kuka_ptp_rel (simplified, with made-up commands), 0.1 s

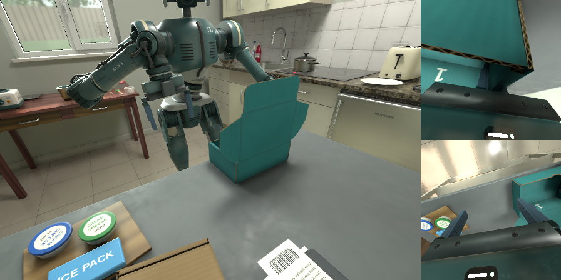R joints 45 53 -32 118 72 -108 48, 421 -265 990, 14 9 -99, 1 100 9, 110. L joints 41 20 -59 94 19 -82 56, 538 81 831, 53 0 -85, 0 100 1, 10. Torso joints 412. Base. Camera 948 -443 1203, -76 44 -47, 52 85 -4

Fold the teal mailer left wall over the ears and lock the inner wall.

R: PTP_REL {A1 0.00, A2 0.00, A3 0.03, A4 0.10, A5 0.01, A6 -0.05, A7 0.08}
L: PTP_REL {A1 0.06, A2 -0.17, A3 0.01, A4 -0.09, A5 -0.05, A6 -0.07, A7 0.01}
L: GRIP(27.8)
